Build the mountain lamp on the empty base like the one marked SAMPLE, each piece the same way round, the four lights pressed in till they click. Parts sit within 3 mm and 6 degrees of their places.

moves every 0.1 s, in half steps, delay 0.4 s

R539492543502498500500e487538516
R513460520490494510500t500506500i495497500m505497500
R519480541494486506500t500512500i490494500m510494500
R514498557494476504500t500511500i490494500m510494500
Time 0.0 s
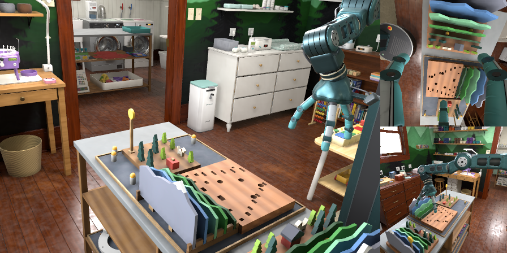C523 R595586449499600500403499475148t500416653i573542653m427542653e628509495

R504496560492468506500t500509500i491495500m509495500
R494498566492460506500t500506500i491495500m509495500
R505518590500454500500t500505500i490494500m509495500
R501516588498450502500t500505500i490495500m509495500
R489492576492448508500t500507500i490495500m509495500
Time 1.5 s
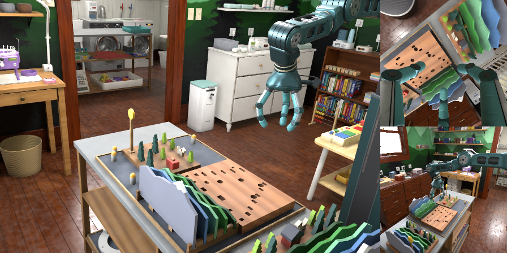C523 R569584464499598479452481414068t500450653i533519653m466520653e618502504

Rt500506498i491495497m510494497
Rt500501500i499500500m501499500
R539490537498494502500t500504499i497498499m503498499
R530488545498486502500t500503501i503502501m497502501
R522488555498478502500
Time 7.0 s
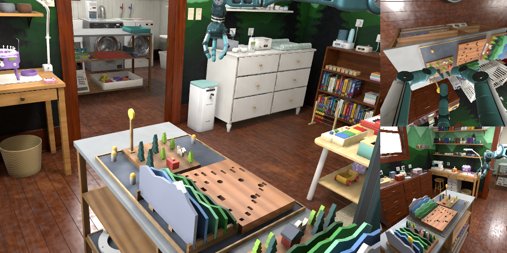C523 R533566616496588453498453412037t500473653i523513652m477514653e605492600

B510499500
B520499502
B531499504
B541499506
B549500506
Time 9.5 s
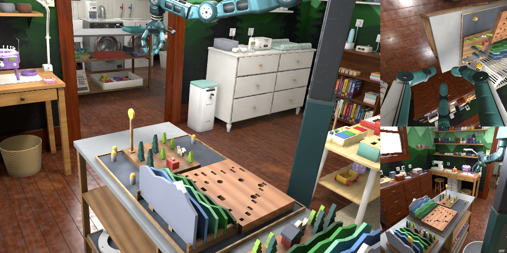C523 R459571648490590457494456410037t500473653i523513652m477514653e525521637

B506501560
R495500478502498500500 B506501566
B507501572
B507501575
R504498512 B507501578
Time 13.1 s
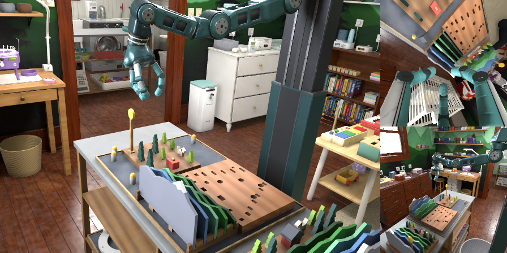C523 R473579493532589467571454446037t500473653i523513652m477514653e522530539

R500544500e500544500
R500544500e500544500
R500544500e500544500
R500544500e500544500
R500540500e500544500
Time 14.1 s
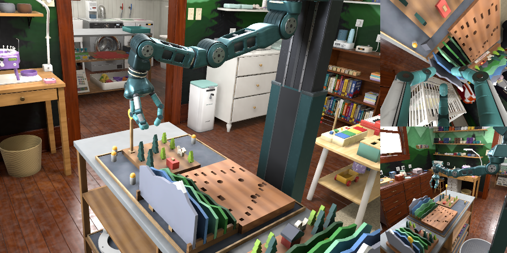C523 R473603493532589467571454446037t500473653i523513652m477514653e522552539

R500542500e500542500
R500542500e500544500
R500542500e500544500
R500544500e500544500
R500544500e500544500
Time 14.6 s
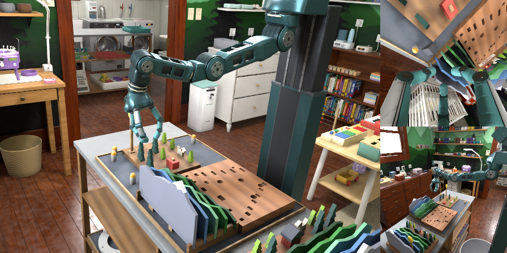C523 R473616493532589467571454446037t500473653i523513652m477514653e522566539

R500544500e500544500
R500542500e500544500
R500540500e500544500
R500532500e500542500
R500522500e500530500
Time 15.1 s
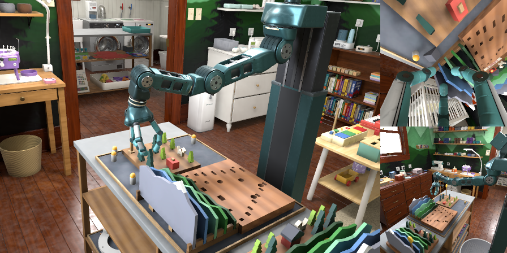C523 R473628493532589467571454446037t500473653i523513652m477514653e522578539

R500512500
hold
hold
hold
hold
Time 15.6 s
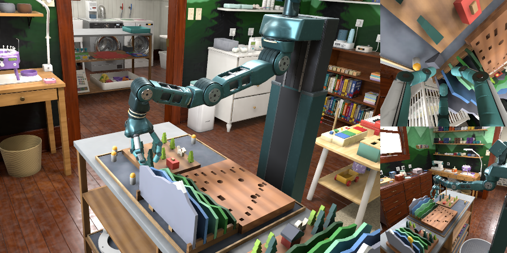C523 R473637493532589467571454446037t500473653i523513652m477514653e522587539

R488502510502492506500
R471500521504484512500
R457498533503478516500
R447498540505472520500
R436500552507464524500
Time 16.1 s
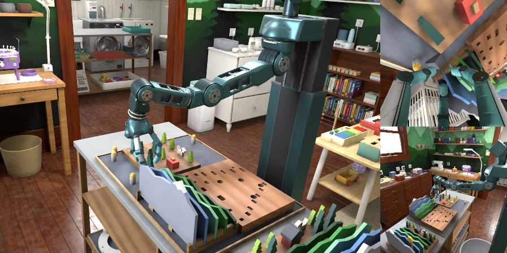C523 R472637494531589468573456448037t500473653i523513652m477514653e522587539

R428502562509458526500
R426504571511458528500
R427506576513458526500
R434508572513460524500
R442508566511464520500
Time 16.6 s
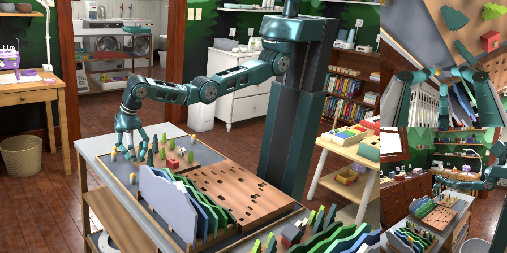C523 R456637507521596481592474471037t500473653i523513652m477514653e518585544

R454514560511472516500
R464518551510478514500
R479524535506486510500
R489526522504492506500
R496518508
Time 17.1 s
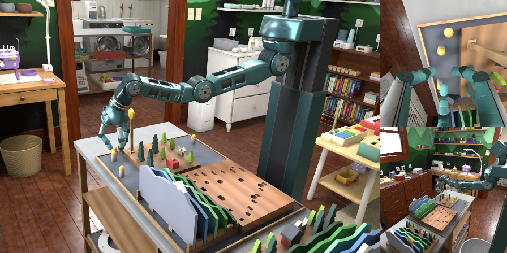C523 R439639526505600497600495503037t500473653i523513652m477514653e515588553

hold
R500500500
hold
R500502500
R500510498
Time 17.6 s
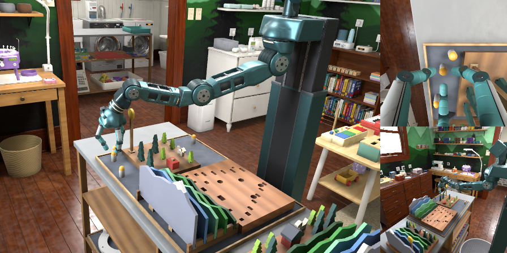C523 R436644531500600501599500511037t500473653i523513652m477514653e515592556

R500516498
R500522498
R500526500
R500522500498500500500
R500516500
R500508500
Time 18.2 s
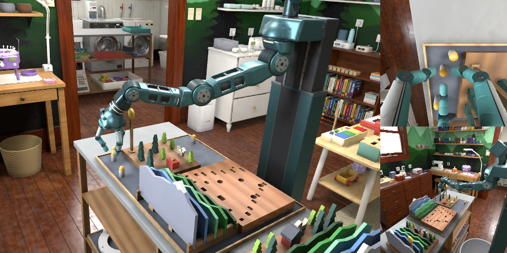C523 R436647531500600500599500510037t500473653i523513652m477514653e515592556

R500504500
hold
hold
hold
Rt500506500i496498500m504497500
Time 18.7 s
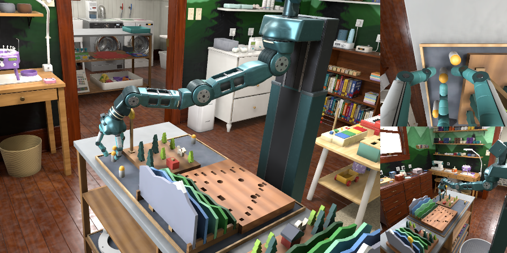C523 R436651531500600500599500510037t500473653i523513652m477514653e515593556

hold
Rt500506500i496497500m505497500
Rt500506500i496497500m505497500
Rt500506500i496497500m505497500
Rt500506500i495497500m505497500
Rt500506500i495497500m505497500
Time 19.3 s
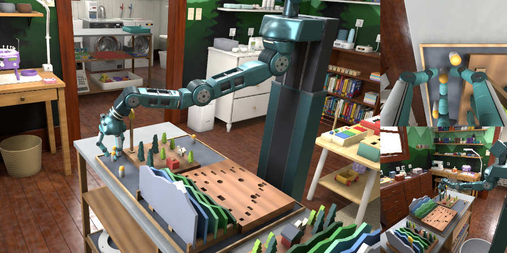C523 R436651531500600500599500510028t500479653i520511653m480511653e515592556

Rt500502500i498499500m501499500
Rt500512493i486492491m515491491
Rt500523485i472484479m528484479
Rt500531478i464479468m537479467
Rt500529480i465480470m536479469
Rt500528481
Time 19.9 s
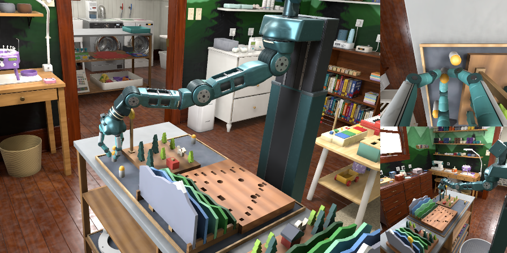C523 R436651531500600500599500510017t500485654i516509653m485509653e515592556

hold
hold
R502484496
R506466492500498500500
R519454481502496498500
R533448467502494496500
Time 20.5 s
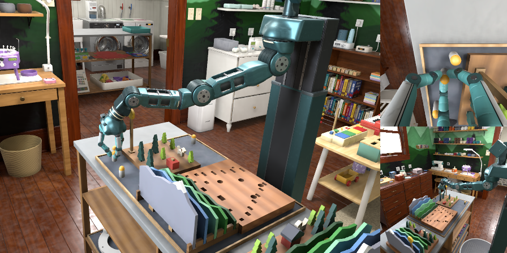C523 R436651531500600500599500510013t500488651i514508651m487508652e515593556

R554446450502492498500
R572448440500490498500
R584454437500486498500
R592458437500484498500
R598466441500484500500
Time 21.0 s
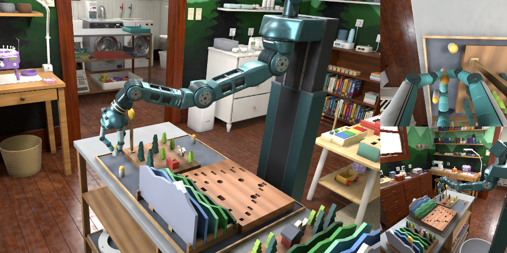C523 R441641526501600500599499513013t500488651i514508651m487508652e519597552

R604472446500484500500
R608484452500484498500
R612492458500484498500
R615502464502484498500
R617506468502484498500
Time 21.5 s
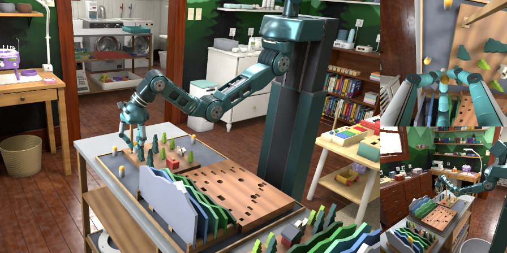C523 R465629509500600500596500527013t500488651i514508651m487508652e530608543

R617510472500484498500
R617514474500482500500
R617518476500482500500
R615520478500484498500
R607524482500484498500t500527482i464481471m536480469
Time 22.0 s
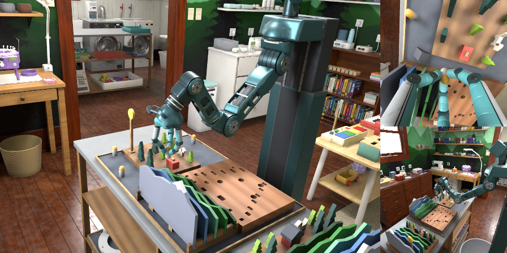C523 R496628499500600500591500541013t500488651i514508651m487508652e546620538

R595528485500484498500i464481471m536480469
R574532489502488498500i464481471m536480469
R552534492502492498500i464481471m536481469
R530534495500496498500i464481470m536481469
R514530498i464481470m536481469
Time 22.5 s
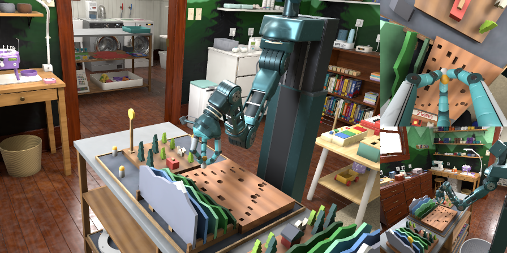C523 R526634493499600499584501555013t500488651i514508651m487508652e564629538

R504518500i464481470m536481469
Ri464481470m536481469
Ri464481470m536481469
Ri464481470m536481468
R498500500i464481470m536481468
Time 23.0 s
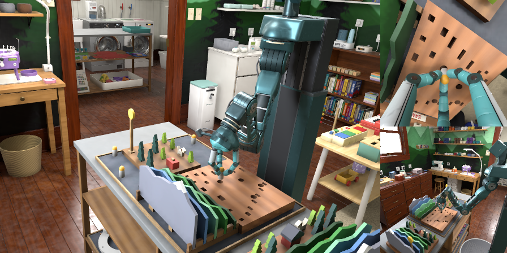C523 R536642492500600500581500559013t500488651i514508651m487508652e570634542

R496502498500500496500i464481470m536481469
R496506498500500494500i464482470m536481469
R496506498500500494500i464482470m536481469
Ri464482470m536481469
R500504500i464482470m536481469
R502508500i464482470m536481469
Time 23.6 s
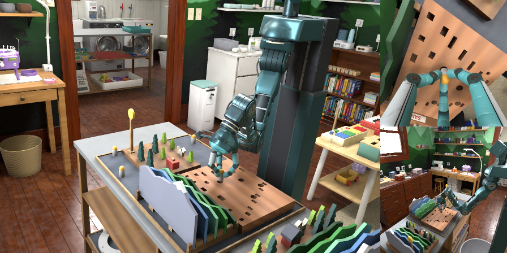C523 R536643492502600500581498559013t500488651i514508651m487508652e569634542

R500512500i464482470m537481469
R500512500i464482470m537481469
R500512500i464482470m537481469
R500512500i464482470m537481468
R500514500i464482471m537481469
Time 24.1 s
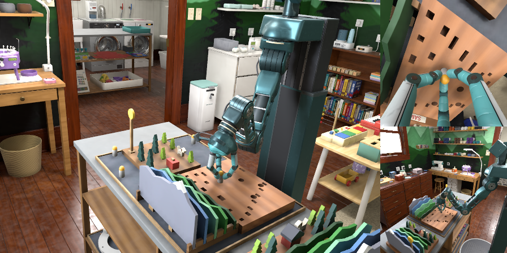C523 R535645491504600500581497559013t500488651i514508651m487508652e569634542

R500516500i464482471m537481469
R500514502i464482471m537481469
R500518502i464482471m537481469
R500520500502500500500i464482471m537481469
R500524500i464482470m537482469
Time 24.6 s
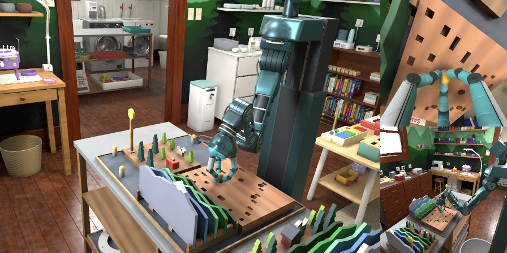C523 R535647491503600500581497559013t500488651i514508651m487508652e569635544

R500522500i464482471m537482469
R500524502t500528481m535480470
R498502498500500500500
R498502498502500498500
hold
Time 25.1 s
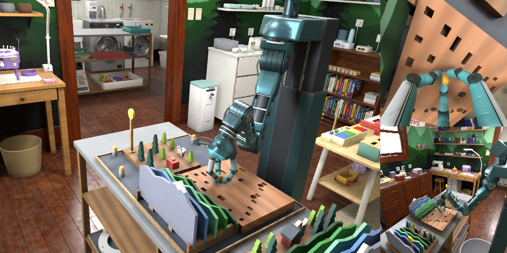C523 R535648491503600499581498559012t500488651i514508651m487508652e570636544

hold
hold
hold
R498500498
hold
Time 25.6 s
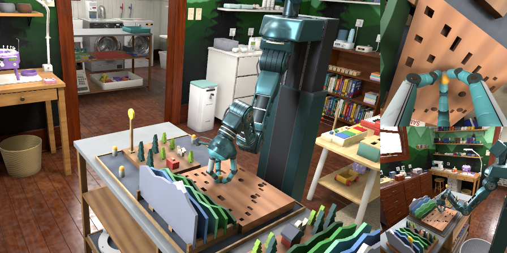C523 R535648491503600500581497559012t500488651i514508651m486508652e570636544

hold
hold
hold
R500500500
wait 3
Rt500519489i475486483m525486483
Rt500505498i493496497m507496497
Rt500499500i501500500m499500500
Rt500499500
Rt500499499i501501499m499501499
Rt500498499i501501499m499501499
Rt500491500i506503500m495503500
Rt500487501i510506501m491505501
Ri507504501m493504501
Rt500491501
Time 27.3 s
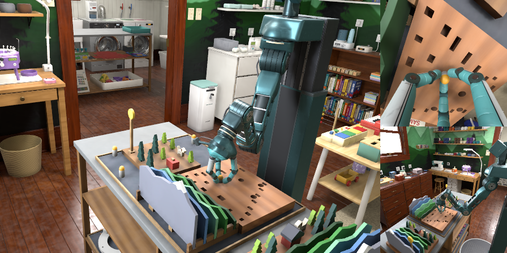C523 R535648491503600500581497559018t500486652i516509652m484509652e570635544

R500500500t500494501
R500494500
R500486502m501499499
R500474502t500506498i493496498m508495497
R500470500t500501500i500500501m501500500
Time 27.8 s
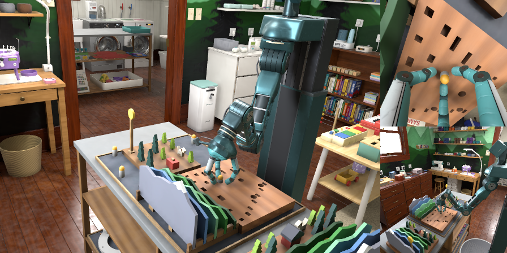C523 R535648491503600500581498559039t500473652i524514652m476514653e570635544

R500482500t500502500i498499500m502499500
Ri502501501m496502501
hold
hold
R482492503500502500500t500503500i497498500m503499500
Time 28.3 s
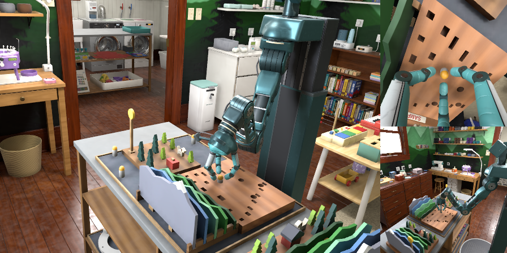C523 R535643491503600500581498559034t500472652i522513652m480512651e568633541

R462482507500506498500t500504500
R440476510500508498500t500500501i499500500m500500501
R421474515500510498500t500507497i490494495m509495496
R405470521498512498500t500502500i499500500m501499500
R395470526498514498500t500506498i493496497m508496497
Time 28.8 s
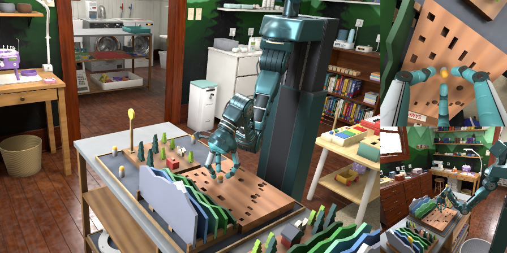C523 R533641492503600500581498558034t500474652i522512652m478513652e566632540

R389472530498514500500t500511496i487493494m513492494
R387474530498514500500t500498501i503502502m497502502
R387478532498514500500
R389480534498514500500
R389482534496516500500
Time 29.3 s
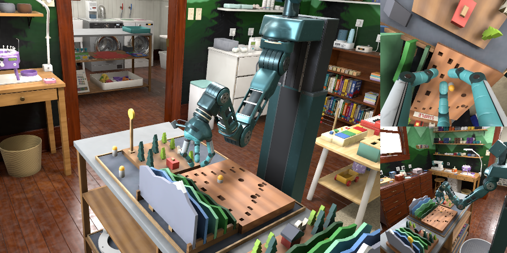C523 R509634497506600499587495549020t500480651i515509650m485509650e549623540

R389486536496516500500
R389494538496516500500
R388500542494518502500
R392506546494520502500
R396512550494522500500
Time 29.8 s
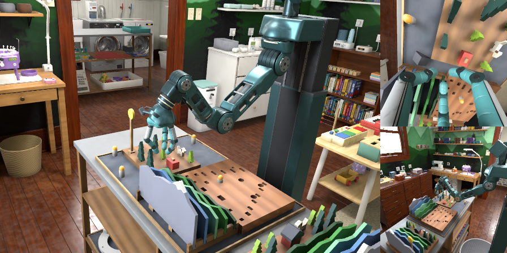C523 R479629506507600496593495536028t500477652i519511653m480511653e531610545

R402518557494524500500
R412520565492528502500
R429524574492530500500
R447528576494532498500
R467534573494530496500
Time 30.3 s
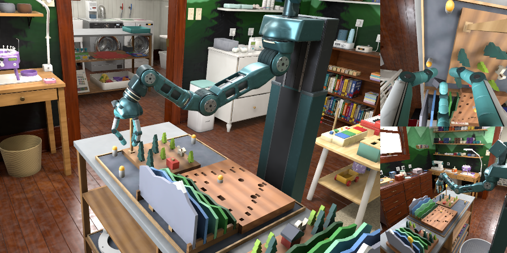C523 R450630519508599490598494519029t500477652i519511653m480511653e517595553

R482540561496526496500
R493542542498518496500
R497538524500510498500
R500524510500504500500
hold
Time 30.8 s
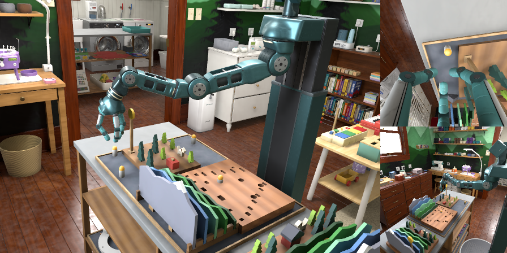C523 R435636536507598483600492495029t500477652i519511653m480511653e512588563

hold
hold
R502508500
R502516500
R500522500
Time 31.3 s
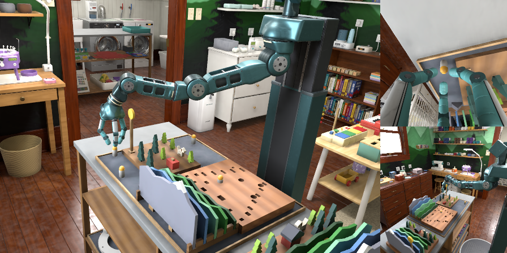C523 R434644543508598481598490486029t500477652i519511653m480511653e511590566

R500526500500502500500
R500522500
R500516500
R500508500
R500504500
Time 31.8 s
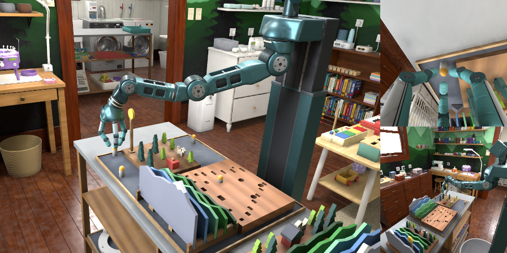C523 R434648543508598481598490486029t500477652i519511653m480511653e512591566

hold
hold
hold
Rt500505500i495497500m505497500
hold
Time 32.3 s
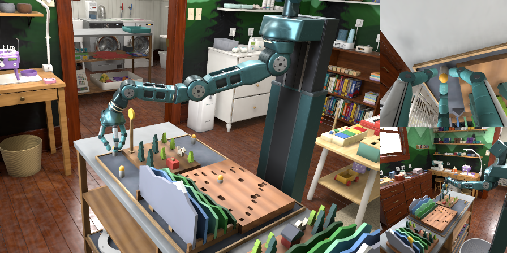C523 R434651543507598481598490485029t500477652i519511653m480511653e512591566

Rt500505500i495497500m505497500
Rt500505500i495497499m505497499
Rt500505500i495497499m505497499
Rt500505498i492496496m508495496
Rt500516491i478487486m522487486
Rt500526482i467481472m534481472
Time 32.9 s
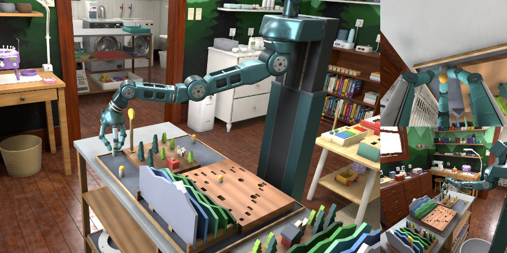C523 R434651543507598481598490485017t500483653i514508653m485509653e512591566

Rt500529480i464479468m536479468
Rt500528481i465480469
hold
Rt500527482m535480469
hold
R500492498
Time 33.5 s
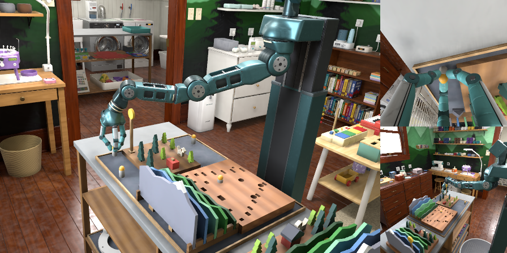C523 R434651543507598481598490485013t500485651i512507652m487508652e512591566

R500480496500498500500
R502468486500496500500
R505462472500494500500
R512458454502488500500
R522458437502484500500
R537462423502482500500
R553468418502480500500
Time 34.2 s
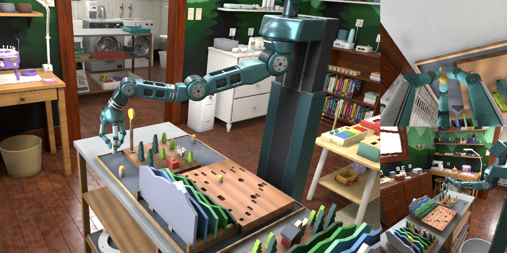C523 R435646541508598481599490487013t500485651i512507652m487507652e512590564

R565472418502480498500
R577476421502480498500
R587480425500482498500
R592484433500484496500
R596488437500484496500
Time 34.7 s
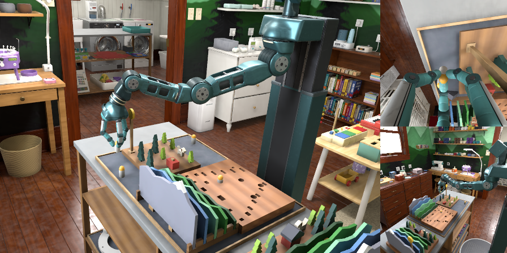C523 R442637524509598484600491501013t500485651i512507652m487507652e515592556

R598490443500482498500
R602494447500482498500
R604496450500484498500
R606498454498484498500
R606498456498484498500
